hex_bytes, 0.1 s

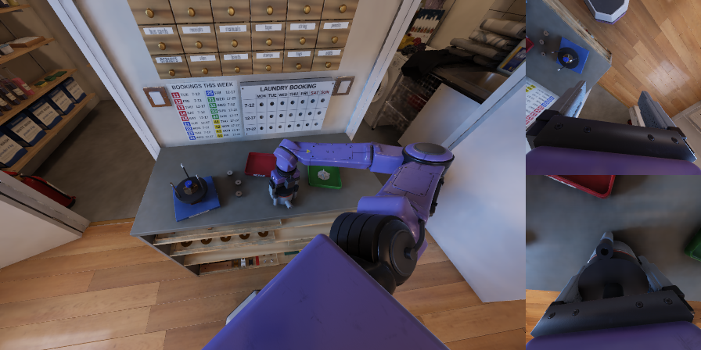R 82 594 407, 0 100 0, 92 0 40, 85. L -445 146 189, 0 100 0, -77 0 -64, 94. Base. Head -40 50. Camera 630, 0 77 64, 100 0 0

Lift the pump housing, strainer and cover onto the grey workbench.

7FC800807800800800000800800800800800800000800800800800800
